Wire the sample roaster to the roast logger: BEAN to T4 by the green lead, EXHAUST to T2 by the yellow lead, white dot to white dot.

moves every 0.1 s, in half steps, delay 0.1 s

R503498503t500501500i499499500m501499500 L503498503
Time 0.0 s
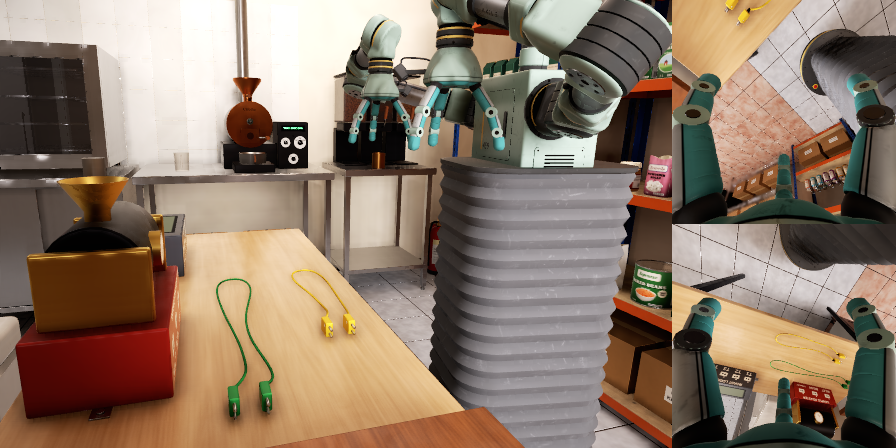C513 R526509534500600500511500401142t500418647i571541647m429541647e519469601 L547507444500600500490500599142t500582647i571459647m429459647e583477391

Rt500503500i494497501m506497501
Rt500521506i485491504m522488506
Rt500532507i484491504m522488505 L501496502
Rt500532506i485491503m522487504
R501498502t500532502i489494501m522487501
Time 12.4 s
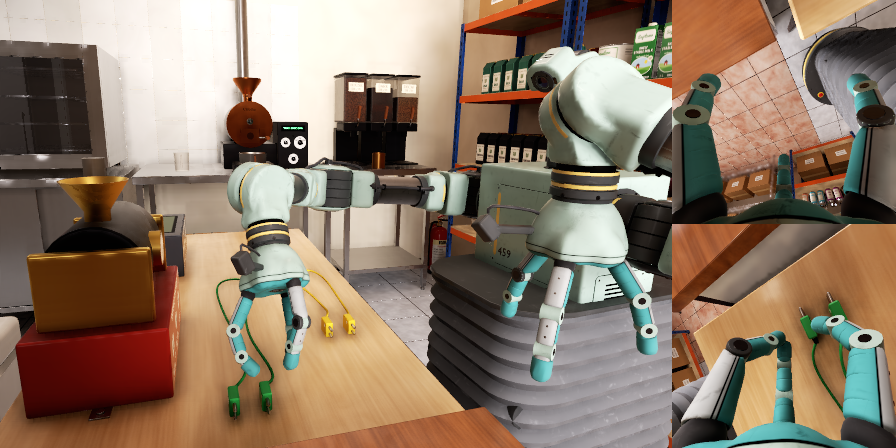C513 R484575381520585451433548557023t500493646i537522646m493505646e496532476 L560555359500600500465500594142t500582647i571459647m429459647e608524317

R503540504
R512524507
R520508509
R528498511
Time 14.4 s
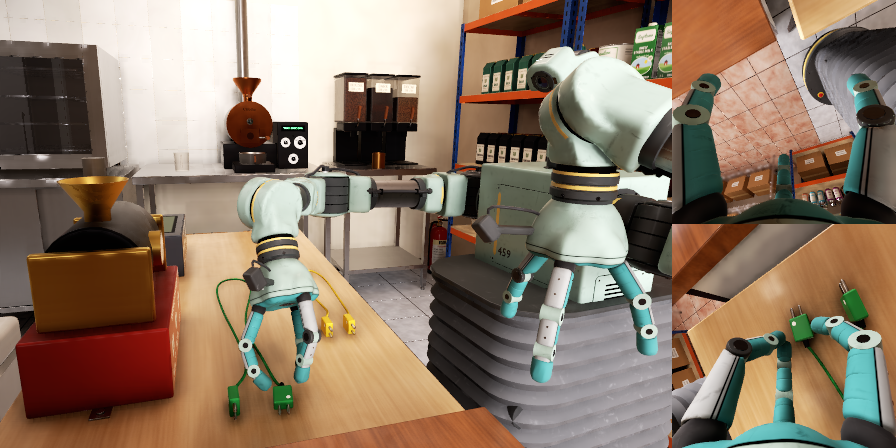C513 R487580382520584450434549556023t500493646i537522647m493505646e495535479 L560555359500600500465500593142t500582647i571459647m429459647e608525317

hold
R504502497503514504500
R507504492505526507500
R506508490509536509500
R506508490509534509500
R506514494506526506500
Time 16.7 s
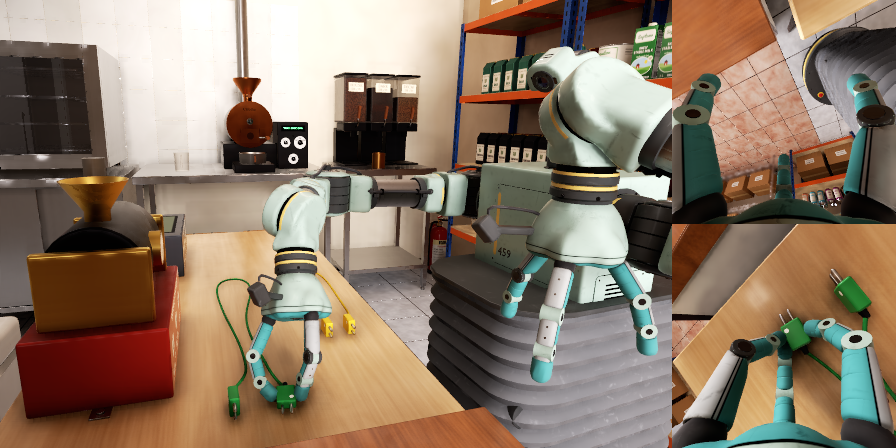C513 R488585380505588452445543572014t500495647i529517646m496504647e495535478 L560555359500600500464500593142t500582647i571459647m429459647e608525317

hold
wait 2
R500480504
R499462511500504500500
R487436536498512499500
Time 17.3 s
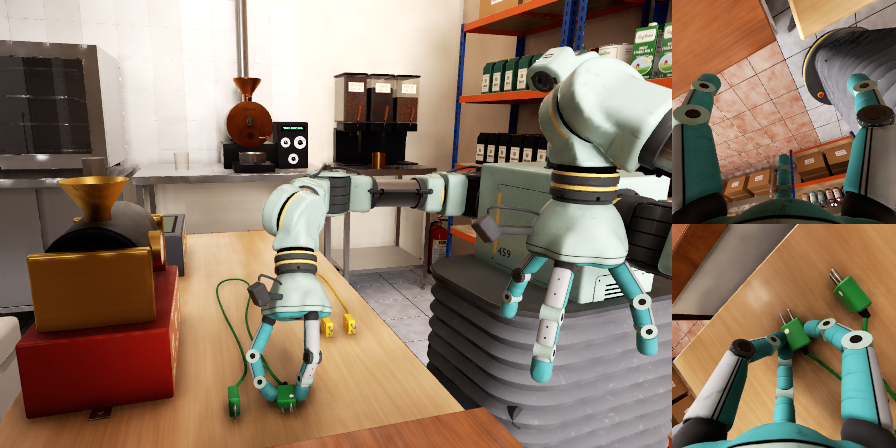C513 R488584380505588452445543572014t500495647i529517646m495504647e495535478 L560555359500600500465500593142t500582647i571459647m429459647e608525317

R473420569497520501500
R453424612497530501500
R440438643497534501500
R435462661498538499500
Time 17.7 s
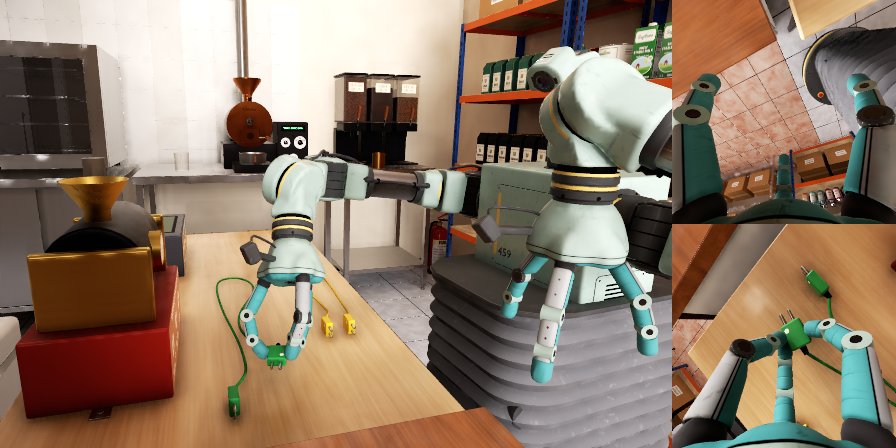C513 R483573390500587451452543577014t500495647i529517646m495504647e493528486 L560555359500600500465500593142t500582647i571459647m429459647e608525317

R431480668497538498500
R430492669498538499500
R430496669498538499500 L502498501
R430498669497538501500
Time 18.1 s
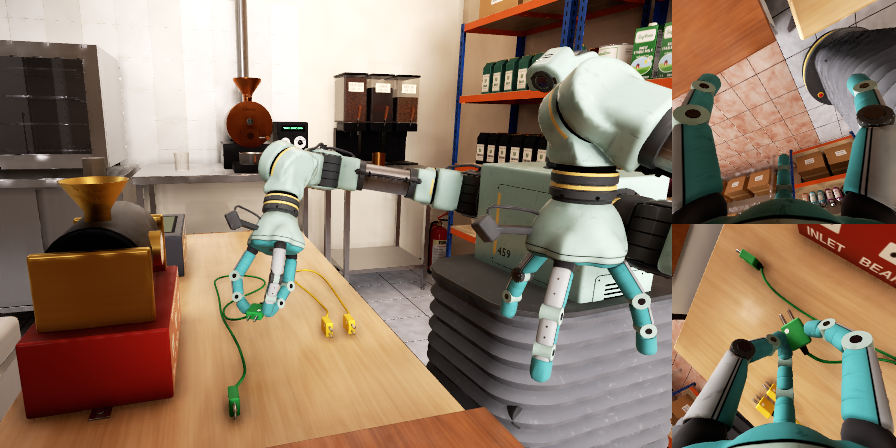C513 R472570415490586450469545584014t500495647i529517646m495504647e491526511 L560555359500600500465500594142t500582647i571459647m429459647e608525317

R430498669497538501500
R430500669497538501500
R430500669497538501500
R430498669497538501500
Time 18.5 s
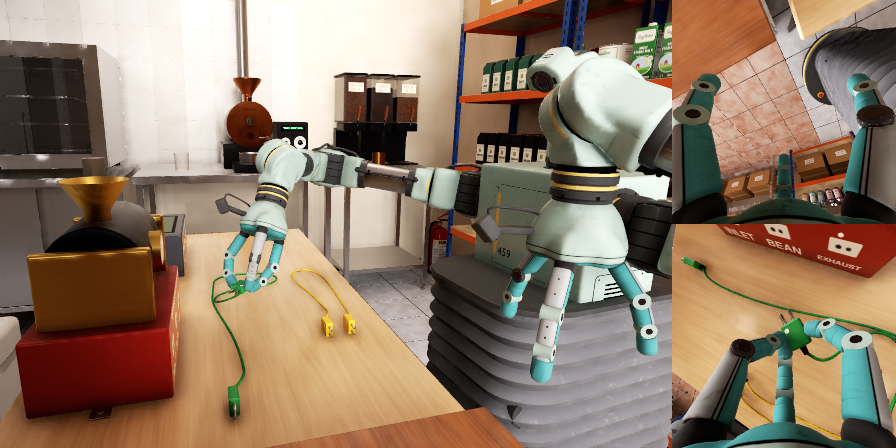C513 R460570441480585452487546588014t500495647i529517646m495504647e495527533 L560555359500600500465500593142t500582647i571459647m429459647e608525317

R431498668497538501500
R430498669497540501500
R429498667499540502500
R429498667499540502500
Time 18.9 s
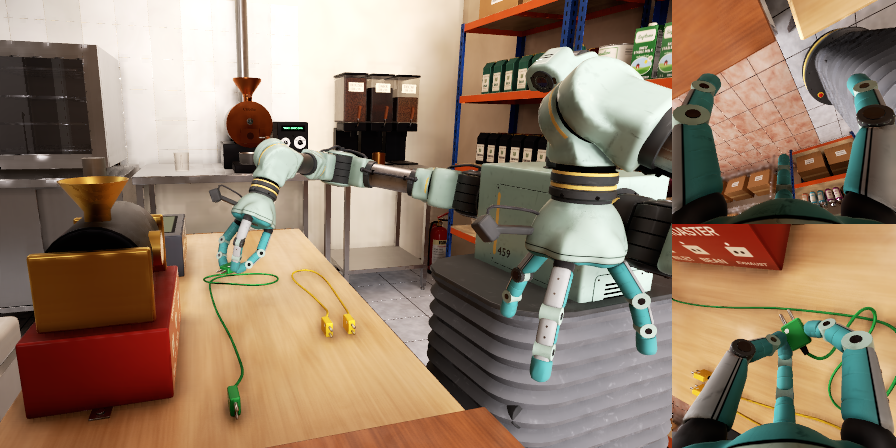C513 R449570467470584456505548588014t500495647i529517646m495504647e502530551 L560555359500600500465500593142t500582647i571459647m429459647e608525317

R429498667499538502500
R429498667499538502500
R429498667497538501500
R429498667499538502500
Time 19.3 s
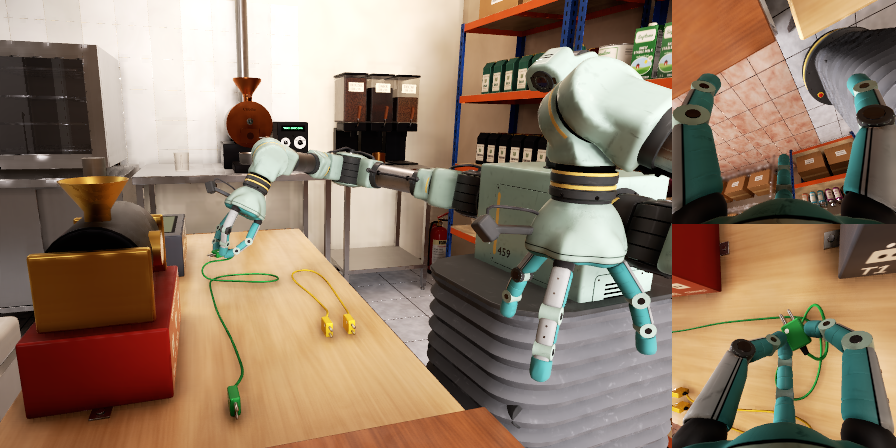C513 R437570493461584462522549584014t500495647i529517646m495504647e509532563 L560555359500600500465500593142t500582647i571459647m429459647e608525317

R429498667499540502500
R431500668498540503500
R430502665498540503500
R430506665498540503500
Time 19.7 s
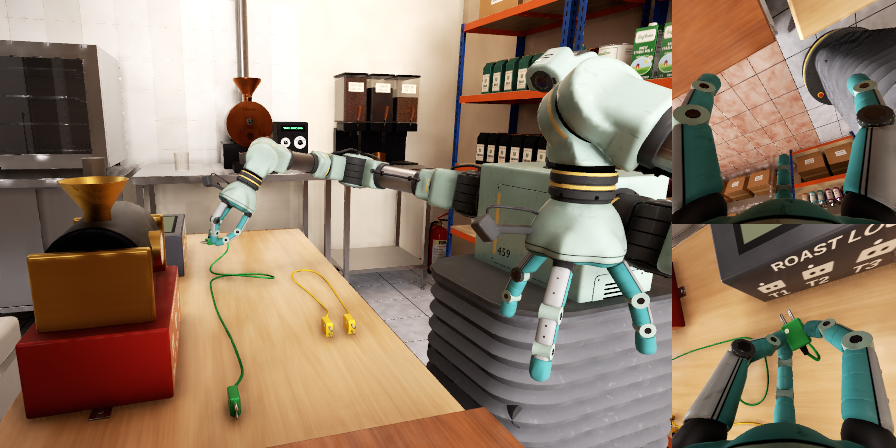C513 R425570519453583470539550577014t500495647i529517646m495504647e514533569 L560555359500600500465500593142t500582647i571459647m429459647e608525317

R433508657500538504500
R442512640501536503500t500518489i480488492m522486483e492498489
R454514614501534503500t500520487i477486490m524484480
R469510579501526503500t500522486i475485488m526483477
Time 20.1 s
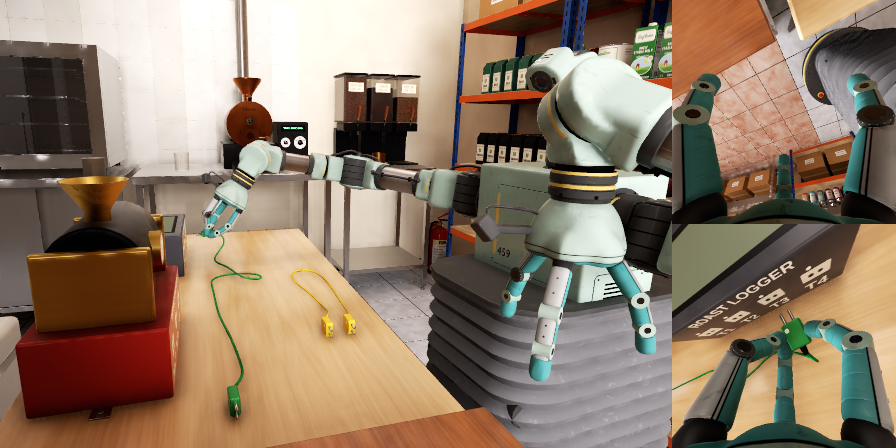C513 R415573543447582479553551568014t500495647i529517646m496504647e515534570 L560555359500600500465500593142t500582647i571459647m429459647e608525317

R483506548501518503500t500520488i478486491m524485481
Rt500516490i483489493m519487485
R498500508
hold
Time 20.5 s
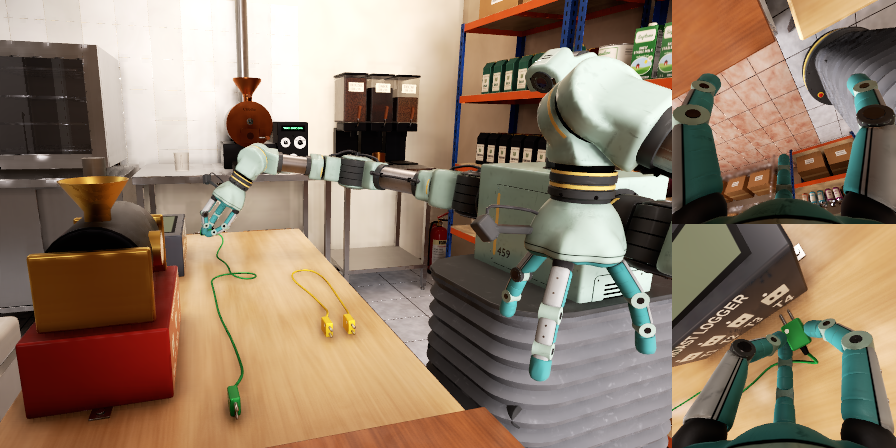C513 R411574552445582485559552562014t500495647i529517646m496505647e514534569 L560555359500600500465500593142t500582647i571459647m429459647e608525317

hold
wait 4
R505494496
hold
hold
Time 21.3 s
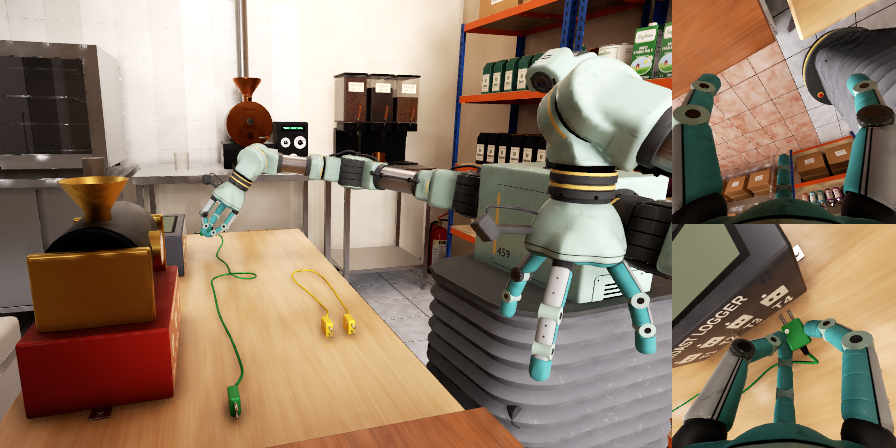C513 R411574552444582485559552562014t500495647i529517646m496505647e514534569 L560555359500600500465500593142t500582647i571459647m429459647e608525317

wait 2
R491496495t500519489i479487491m523485482
R481496494498500499500t500523485i473484487m528482476
R475496491t500524484i472483486m529482474
R474496493
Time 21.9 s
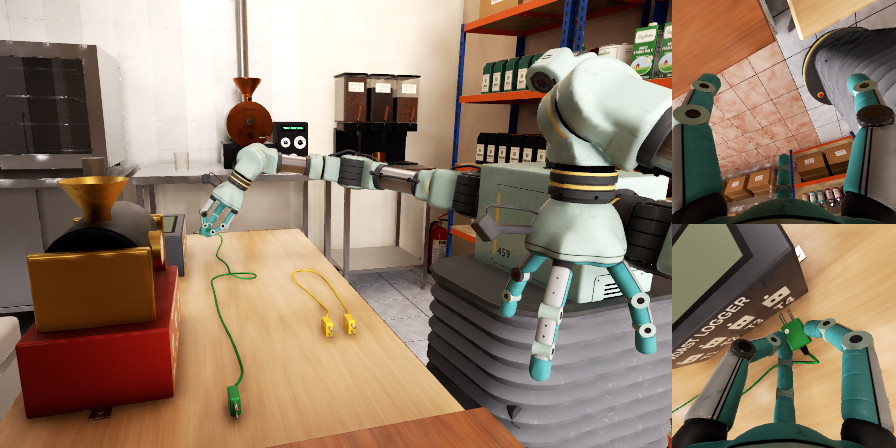C513 R410574551444582485559552562014t500496647i529517646m496505647e513534567 L560555359500600500465500593142t500582647i571459647m429459647e608525317

R477496492
R477496492
R477496492
R477496492
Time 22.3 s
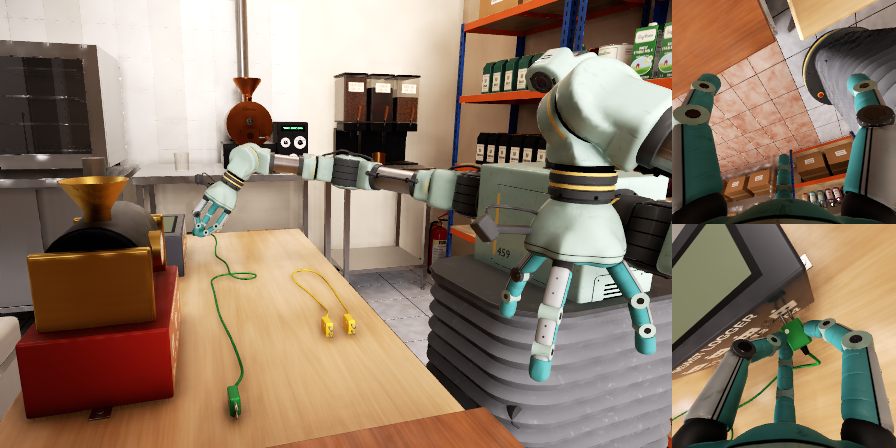C513 R406574550445582484559552562013t500496646i529517646m496505647e509533562 L560555359500600500465500593142t500582647i571459647m429459647e608525317

R479496493
R477496492t500526481i468480482m531479469
R478498494t500528478i465478479m534477464
R478496494t500530475i462476475m537475459
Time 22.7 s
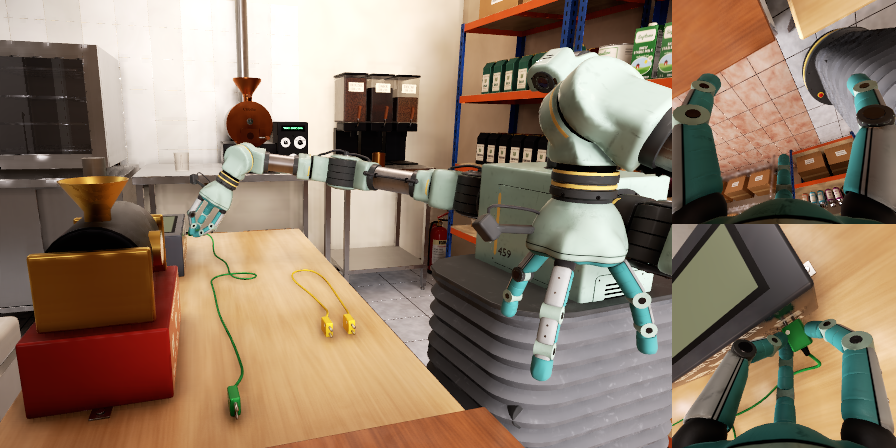C513 R403574549445582484560551562013t500497646i528518646m496506647e505533557 L561555359500600500465500594142t500582647i571459647m429459647e608525317

R479496497t500529476
R479498497
R480498498t500528478i463474476
hold
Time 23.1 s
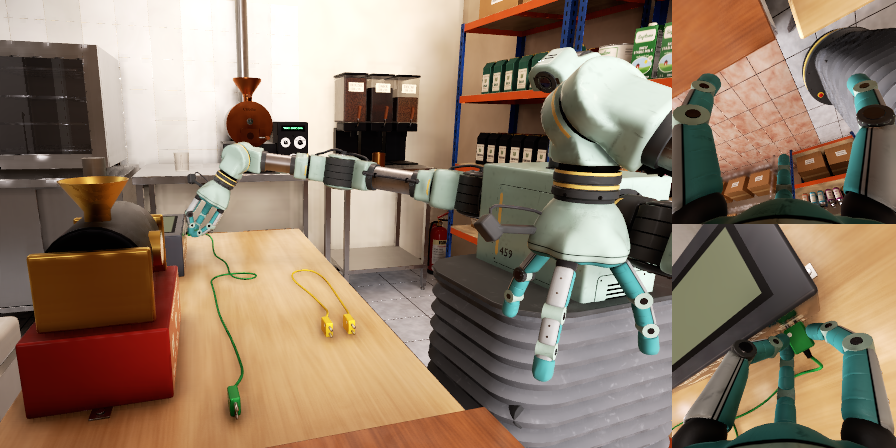C513 R402573549446583485561551561013t500499644i527521645m496507647e503533553 L561555359500600500465500594142t500582647i571459647m429459647e608525317

hold
R484500500
R487500502501498503500
hold
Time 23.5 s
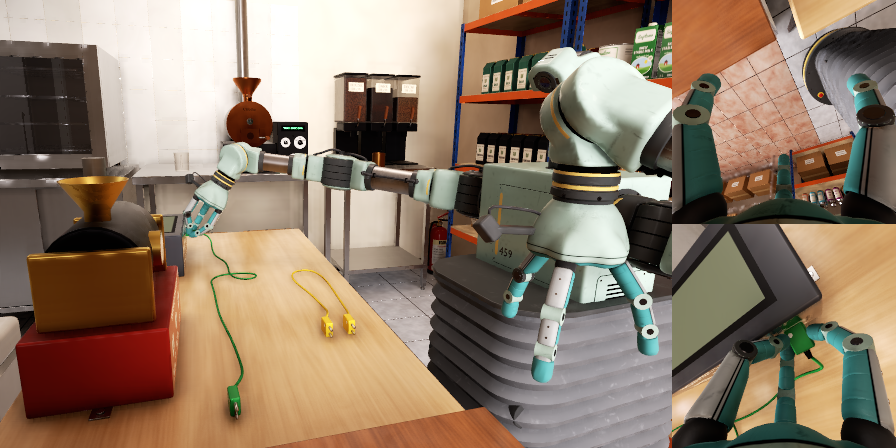C513 R401573548446583485561551561013t500500644i527522645m496508647e502532551 L561555359500600500465500593142t500582647i571459647m429459647e608525317

hold
hold
R496500503
R503500502
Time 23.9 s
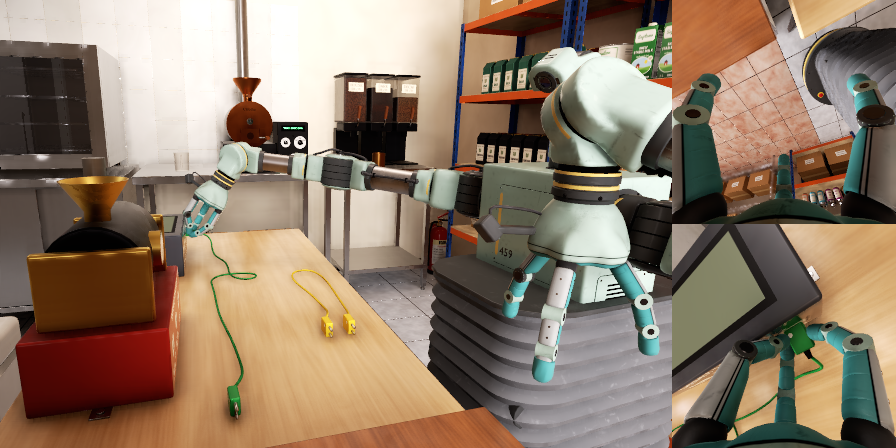C513 R401573548446583485560551561013t500500644i527522645m496507647e502532551 L561555359500600500465500593142t500582647i571459647m429459647e608525317

R508500502
R510500503
Rt500528477
R506498501
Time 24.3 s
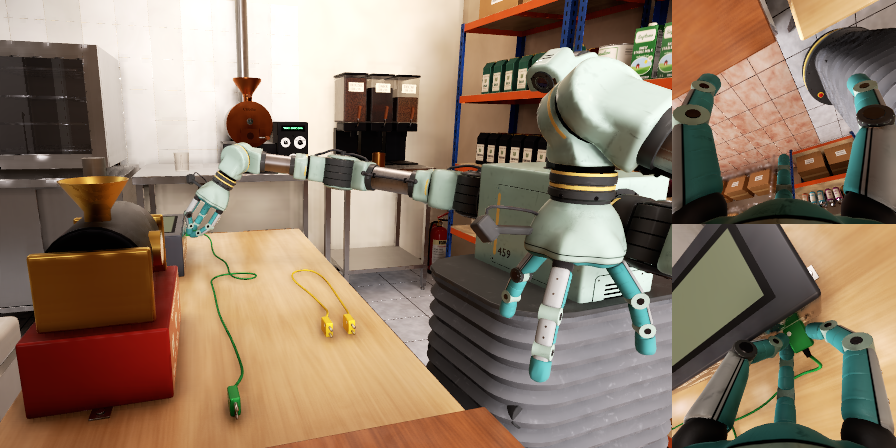C513 R401574548445582485560551562013t500499645i528520645m496506647e504533555 L560555359500600500464500593142t500582647i571459647m429459647e608525317

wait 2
Rt500525482i468478482m532478468
Rt500521485i473481486m528480474
Rt500504496i491494497m512489490
Rt500496500i514508500m499497499
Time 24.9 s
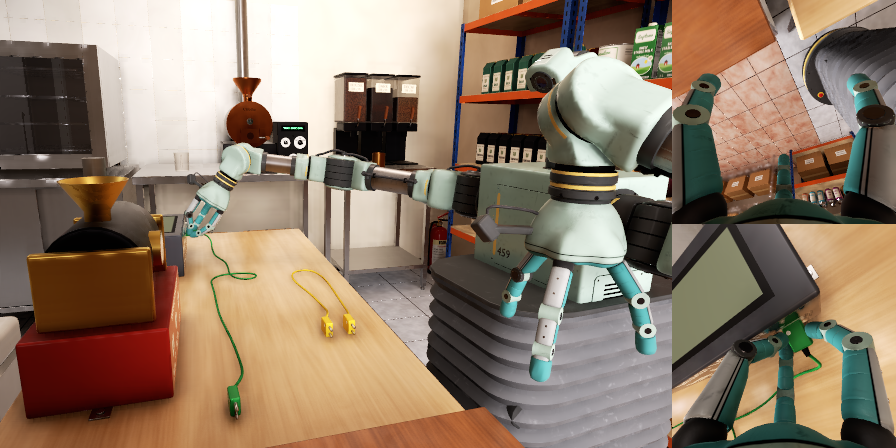C513 R402574549445582485559551562013t500497646i528519646m496506647e504533556 L560555359500600500464500593142t500582647i571459647m429459647e608525317

Ri514509500
Ri514510499m500499498
Ri506504500
Ri499497501
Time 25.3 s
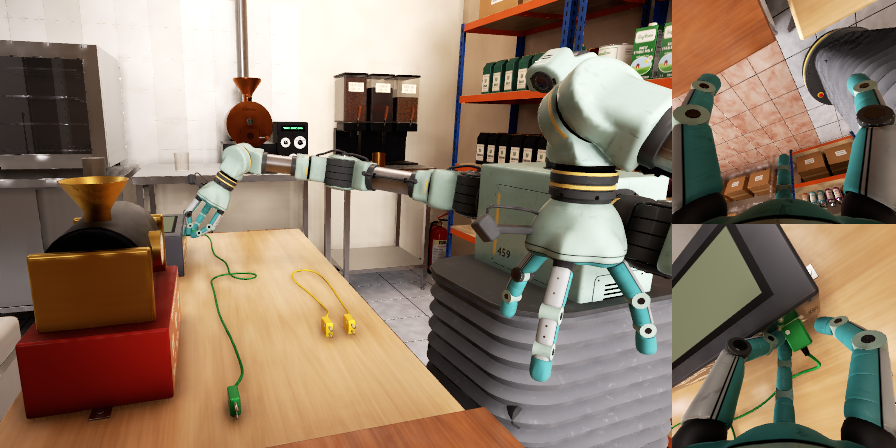C513 R402574549445582485559551562026t500493646i540526646m494504647e505533556 L560555359500600500465500593142t500582647i571459647m429459647e608525317

Ri496495501
Ri495495501m501498499
hold
hold
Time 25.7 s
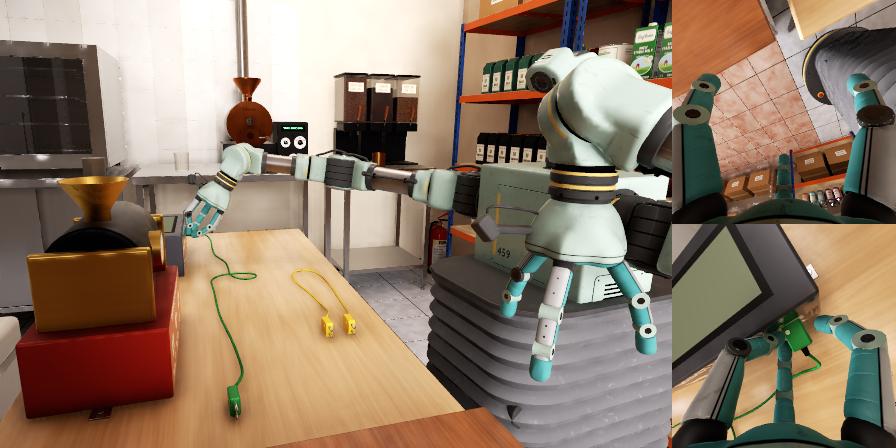C513 R402574549445582484559551562025t500493646i539523646m493505646e505533556 L560555359500600500465500593142t500582647i571459647m429459647e608525317

hold
R510488499
R515478497500498500500
R531472490500492500500
R548472476500482500500
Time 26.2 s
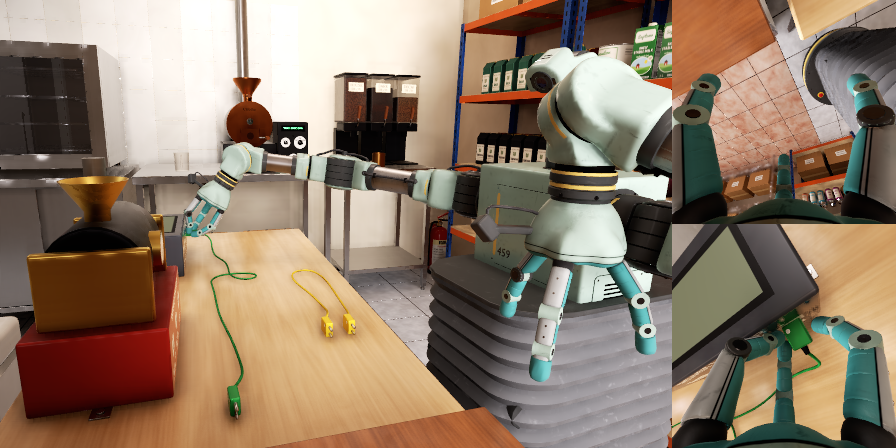C513 R402573549445582484559551562023t500493646i537522647m493505646e505533557 L560555359500600500465500593142t500582647i571459647m429459647e608525317

R566472439500472500500
R583472402501462498500
R587476365499456497500
R588480347499454497500
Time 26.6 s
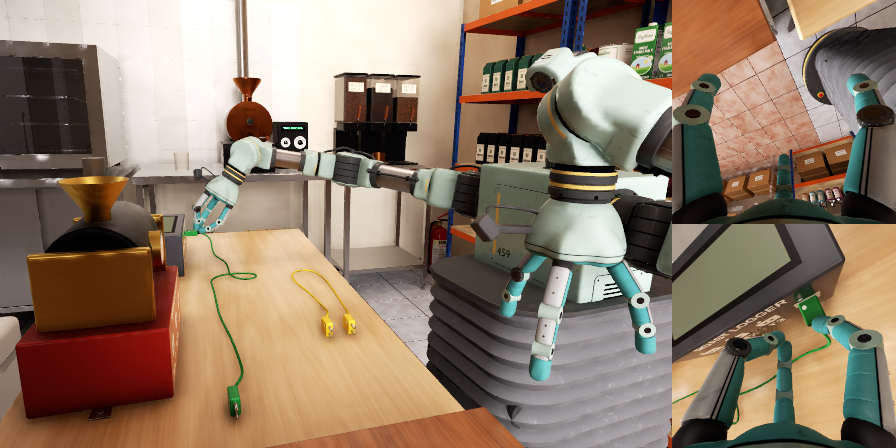C513 R410569542447582478551551569023t500493646i538522647m493505646e511532565 L560555359500600500465500593142t500582647i571459647m429459647e608525317

R583486336499454497500
R580492334499454497500
R576494332499452497500
R573498332499452497500
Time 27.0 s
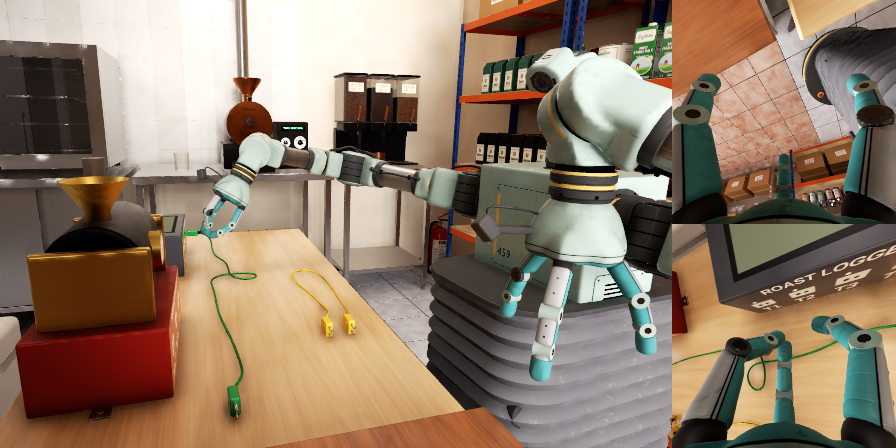C513 R423567517455583467534550579023t500493646i537522647m493505646e513531567 L560555359500600500464500593142t500582647i571459647m429459647e608525317

R572498331500452500500
R570498331500454500500e457492442
R568496330500454500500e452488430
R566496329501454498500e451486420
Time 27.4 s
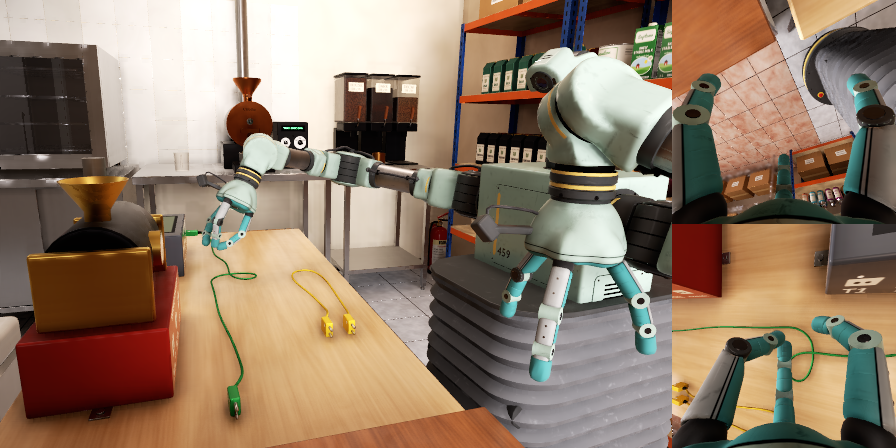C513 R434567491465583457513550586023t500493646i537522647m493505646e508531561 L560555359500600500465500593142t500582647i571459647m429459647e608525317

R565496328501454498500
R565498328501454498500
R564498329500454500500
R564498329498454499500
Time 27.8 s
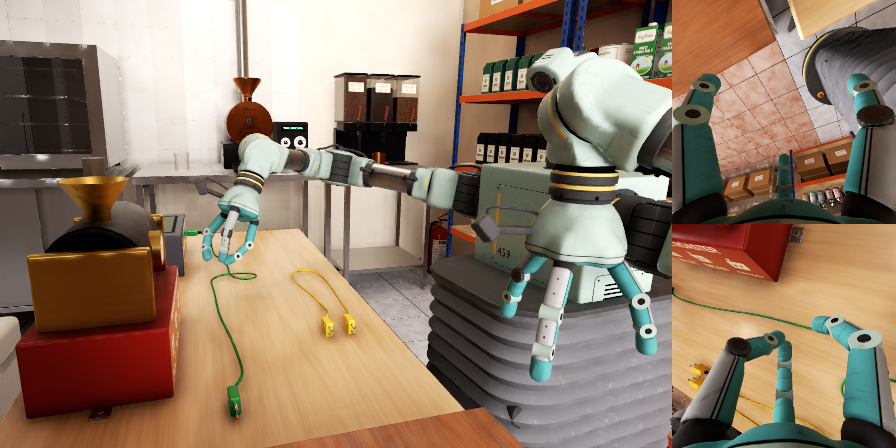C513 R445567464477584450492549587023t500493646i537522647m493505646e501529548 L560555359500600500465500593142t500582647i571459647m429459647e608525317

R562496328498452499500
R562496328501452498500
R560496327501454498500
R560498327500454500500
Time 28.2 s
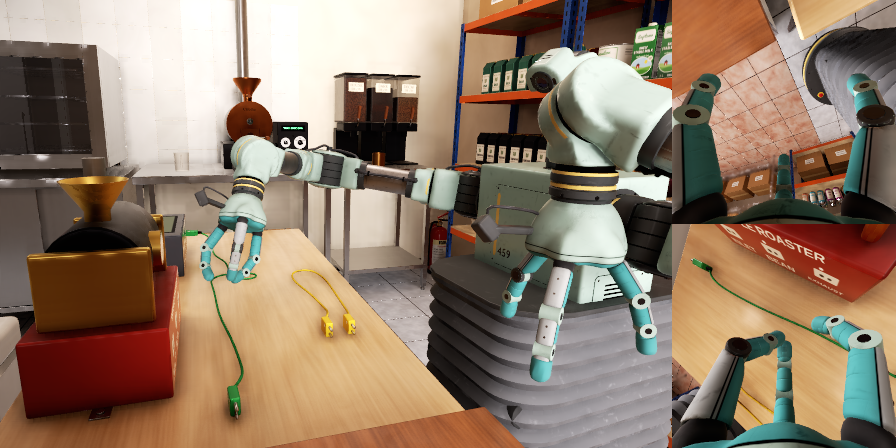C513 R454567437491584446471549582023t500493646i537522647m493505646e494528530 L560555359500600500465500593142t500582647i571459647m429459647e608525317

R560502327500454500500
R560508327500454500500
R560518327500454500500
R559526334500454500500
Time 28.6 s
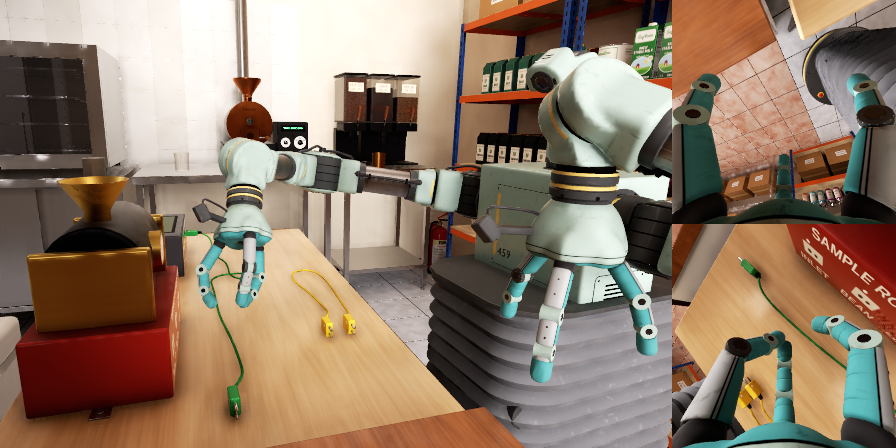C513 R464567410505584447452549573023t500493646i537522647m493505646e491528505 L560555359500600500465500593142t500582647i571459647m429459647e608525317

R552532350500456500500
R543532375500460500500
R533526413499468502500
R522518448499478502500
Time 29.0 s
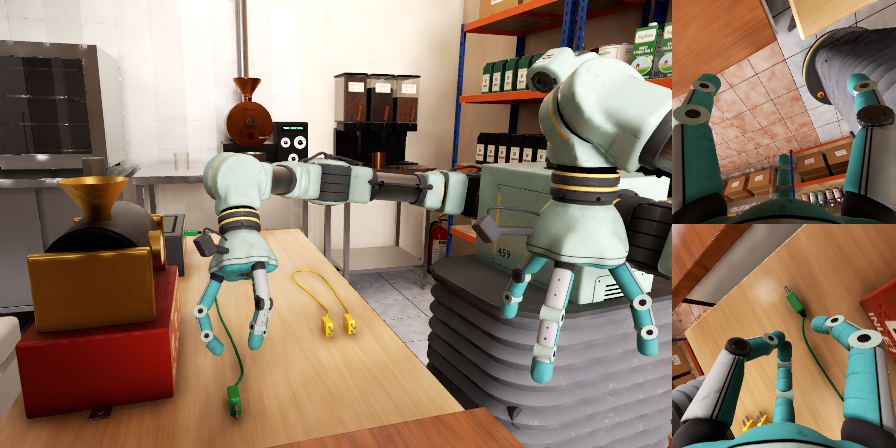C513 R472572385518585450436549560023t500493646i537522647m493505646e496529476 L560555359500600500464500593142t500582647i571459647m429459647e608525317

R513510477
hold
hold
hold
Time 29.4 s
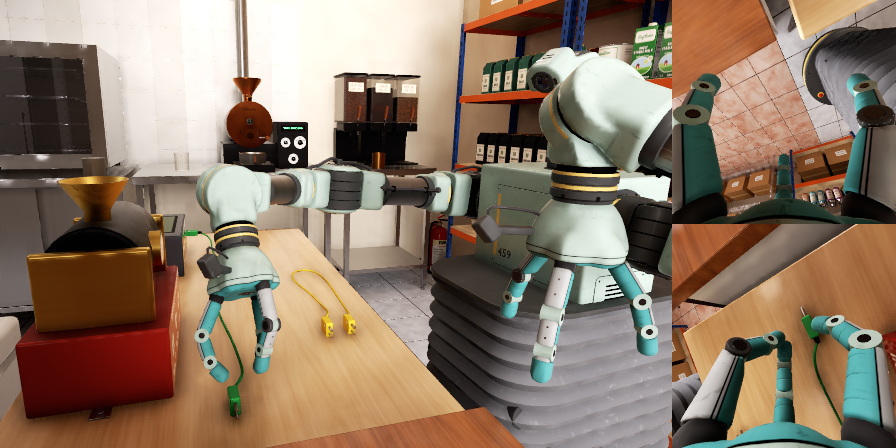C513 R475575378523585452431549553023t500493646i537522647m493505646e501531466 L560555359500600500465500593142t500582647i571459647m429459647e608525317

hold
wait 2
R502498505
R502498508
hold
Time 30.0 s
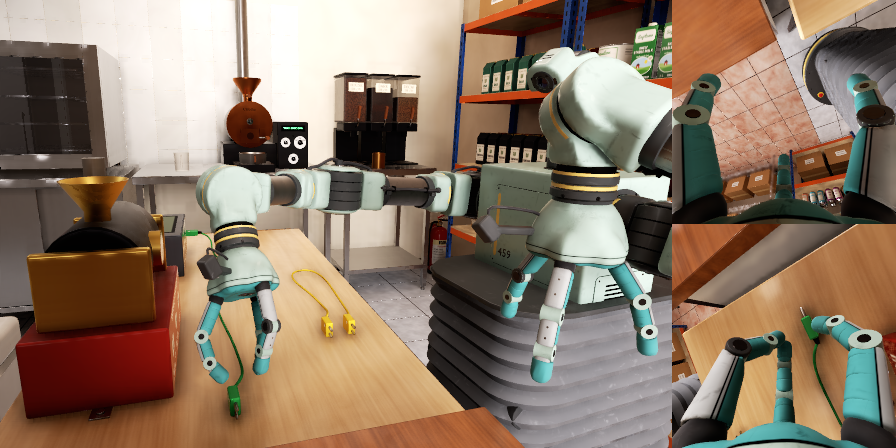C513 R474575378522585452430548553023t500493646i537522647m493505646e501531466 L560555359500600500464500593142t500582647i571459647m429459647e608525317

hold
hold
R497512501
R494526499
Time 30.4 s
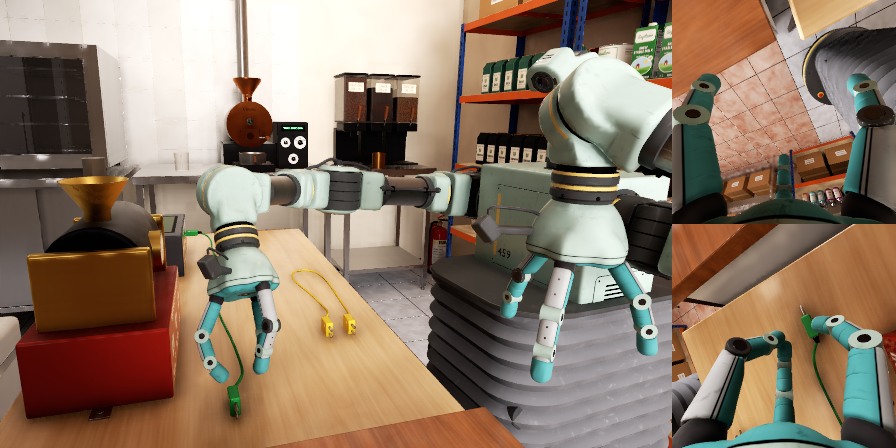C513 R474575379522585452430549553023t500493646i537522647m493505646e500531466 L560555359500600500465500593142t500582647i571459647m429459647e608525317

R496536500
R503534502
R512520507
R521508512
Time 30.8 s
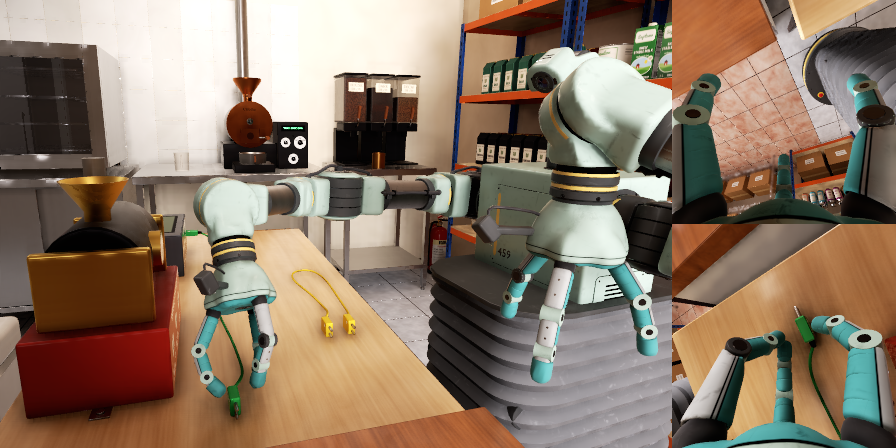C513 R474580378523585452431549553023t500493646i537522647m493505646e501534465 L560555359500600500465500593142t500582647i571459647m429459647e608525317

R527496513
R532492516
R535494515
R535498515
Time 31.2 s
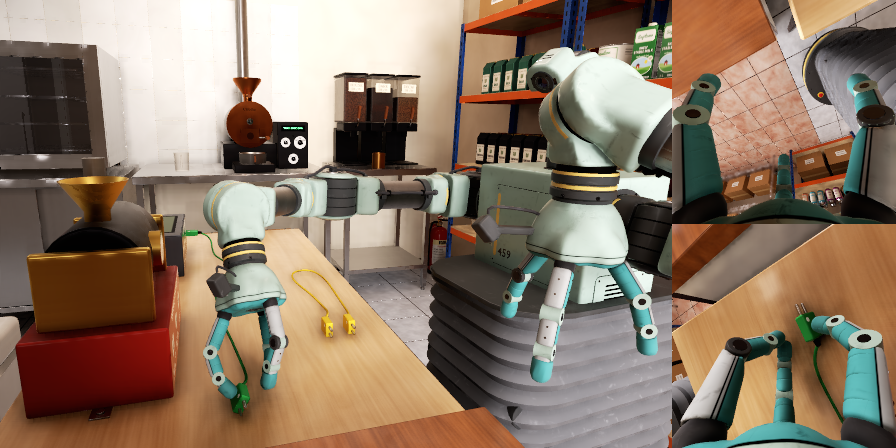C513 R477581380522585452430548553023t500493646i537522647m493505646e498535469 L560555359500600500465500593142t500582647i571459647m429459647e608525317

R535502515
R532506513
R520500509
R507494504
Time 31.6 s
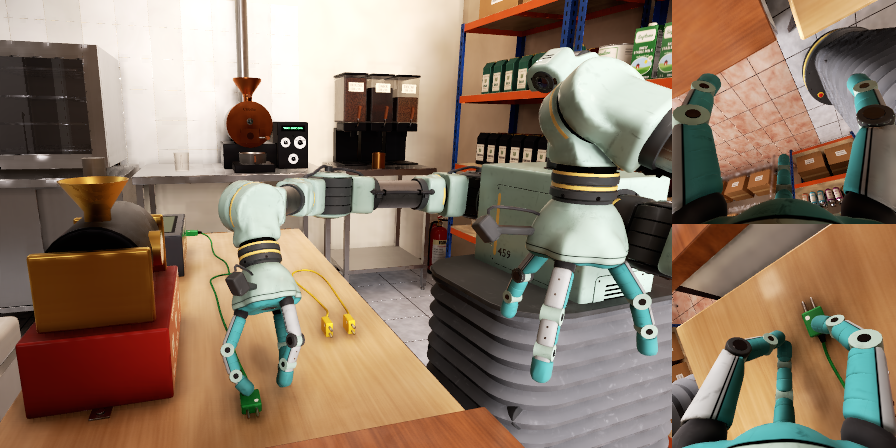C513 R482581381522585452430548553023t500493646i538521647m493505646e496535475 L560555359500600500465500593142t500582647i571459647m429459647e608525317

R489488499
R476484493i498501499
R470486492
R472490493i500500499
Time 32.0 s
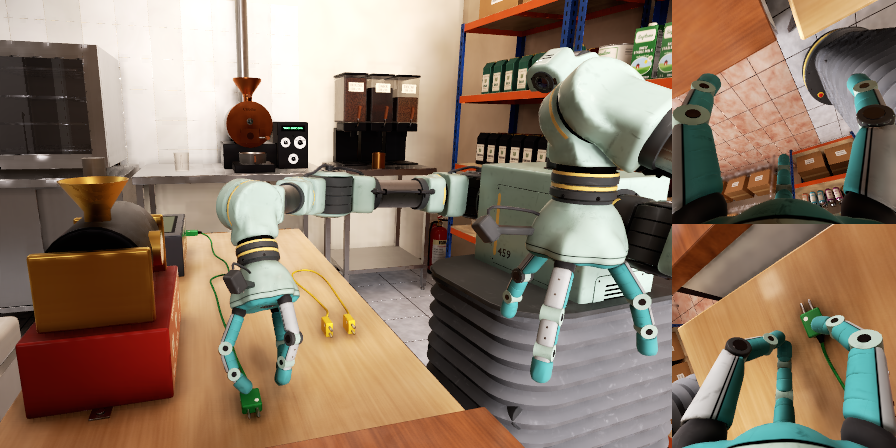C513 R480580381522585452431549553023t500493646i537522646m493505646e496534474 L560555359500600500465500593142t500582647i571459647m429459647e608525317

Ri501500500
R491498500i501500501
R499498502
hold
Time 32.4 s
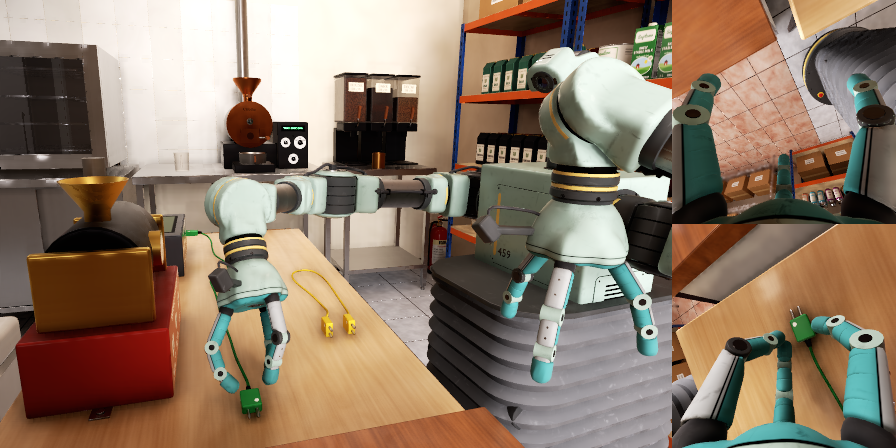C513 R477579380522585452430549553023t500493646i537522646m493505646e498534470 L560555359500600500464500593142t500582647i571459647m429459647e608525317

hold
R504502497503510504500
R506508494505518507500
R507512492506522510500
R507512495507522508500
